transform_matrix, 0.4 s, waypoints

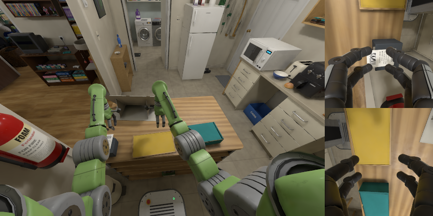R 536 -30 1070, -13 2 -99, 99 2 -12, 70, tips 18 -43 147, 18 43 147, -18 43 146, -18 -43 147. L 529 292 1059, -24 -1 -97, -97 0 24, 24, tips 18 20 147, 18 -20 146, -18 -20 146, -18 20 146. Base. Head -6 48. Camera 114 -2 1676, 66 -7 -75, -10 -99 0
right matrix: -0.016 0.992 -0.125 0.536 1.000 0.018 0.017 -0.030 0.019 -0.125 -0.992 1.070; gripper: 0.070; thumb: 0.018 -0.043 0.147; index: 0.018 0.043 0.147; middle: -0.018 0.043 0.146; ring: -0.018 -0.043 0.147
left matrix: 0.002 -0.971 -0.240 0.529 -1.000 -0.001 -0.005 0.292 0.005 0.240 -0.971 1.059; gripper: 0.024; thumb: 0.018 0.020 0.147; index: 0.018 -0.020 0.146; middle: -0.018 -0.020 0.146; ring: -0.018 0.020 0.146
base: 0.000 0.000 0.000
head: -0.100 0.841

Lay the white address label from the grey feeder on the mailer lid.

right matrix: -0.016 0.992 -0.124 0.536 1.000 0.018 0.020 -0.032 0.022 -0.124 -0.992 1.071; index: 0.018 0.043 0.146; middle: -0.018 0.044 0.147
left matrix: 0.002 -0.971 -0.239 0.529 -1.000 -0.001 -0.003 0.290 0.003 0.239 -0.971 1.060
base: 0.015 0.060 -0.005
head: -0.102 0.841
